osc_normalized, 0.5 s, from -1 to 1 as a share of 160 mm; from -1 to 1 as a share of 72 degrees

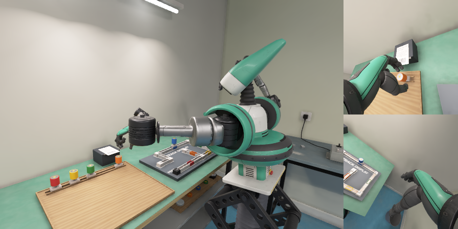R 329 -400 1266, 0 0 -100, 100 0 0, 96, tips 15 -12 123, 21 106 124, 4 106 125, -13 107 122, -28 104 102. L 605 258 946, -1 0 -100, -90 -43 1, 46, tips 15 -17 124, 23 -77 126, 7 -77 125, -10 -41 66, -22 -39 59. Base. Camera -231 833 1351, 64 -74 -21, -75 -66 3

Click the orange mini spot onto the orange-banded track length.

[0.000, 0.000, 0.000, 0.000, 0.000, 0.000, -1.00, 0.000, 0.000, 0.000, 0.000, 0.000, 0.000, 0.000, 0.000, 0.000, 0.000, 0.000, 0.000, 0.000, 0.000, 0.000, 0.044, 0.216, -0.123, -0.002, -0.001, 0.034, 0.05, 0.000, 0.000, 0.000, 0.000, 0.000, 0.000, 0.000, 0.000, 0.000, 0.000, 0.000, 0.000, 0.000, 0.000, 0.000, 0.000, 0.000, 0.000]
